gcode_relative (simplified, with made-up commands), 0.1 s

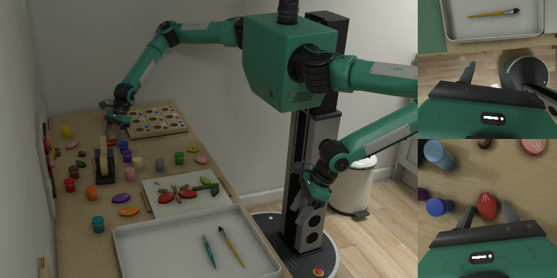R 653 -343 15, 38 20 -90, 46 -89 0, 66. L 295 512 123, 39 -14 -91, -34 -94 0, 56. Base. Camera 957 1387 936, -35 -81 -47, -92 40 1

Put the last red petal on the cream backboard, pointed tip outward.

T1 G91 G1 X0.0 Y0.0 Z0.0 A0.0 B0.0 C0.0 S25.7
